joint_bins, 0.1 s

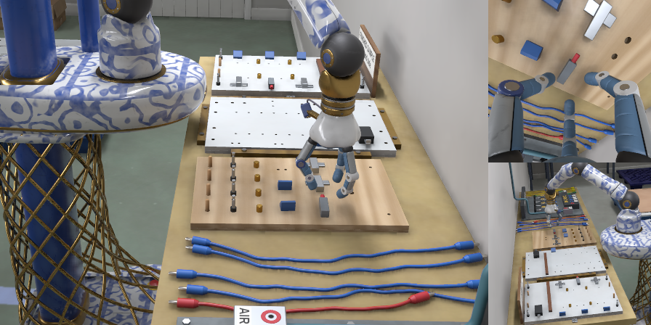R joints 29 53 -20 78 20 52 -55, 482 -365 78, 1 0 -100, 100 1 1, 49, tips 0 -32 146, 28 17 147, -28 16 146. Torso joints 587. Base. Camera 302 -1434 681, 1 88 -47, 100 0 2

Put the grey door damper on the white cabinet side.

127 132 127 126 128 128 132 81 128 130 128 125 126 128 130 127 128 128 128 128 128
